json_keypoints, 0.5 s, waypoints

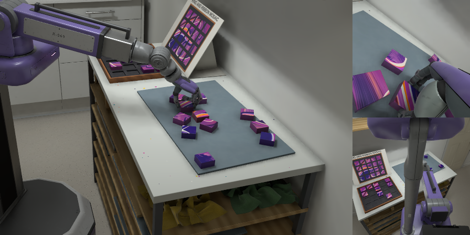R 706 85 32, 0 0 -100, 95 32 0, 45, tips 15 15 122, 24 75 123, 7 75 122, -8 30 75, -17 31 67. Base. Camera 916 -1380 827, -15 85 -50, 98 20 5
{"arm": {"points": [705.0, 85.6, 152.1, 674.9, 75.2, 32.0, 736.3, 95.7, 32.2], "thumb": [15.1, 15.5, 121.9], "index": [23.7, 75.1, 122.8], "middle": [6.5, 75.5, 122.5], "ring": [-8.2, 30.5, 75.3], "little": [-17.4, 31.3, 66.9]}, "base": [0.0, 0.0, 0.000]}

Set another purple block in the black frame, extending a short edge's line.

{"arm": {"points": [705.2, 85.9, 192.7, 682.1, 77.9, 72.6, 729.3, 93.3, 72.7], "thumb": [16.9, 39.2, 116.1], "index": [22.5, 62.3, 121.0], "middle": [5.5, 63.9, 119.6], "ring": [-8.0, 28.6, 68.3], "little": [-16.2, 29.9, 59.0]}, "base": [0.0, 0.2, 0.000]}
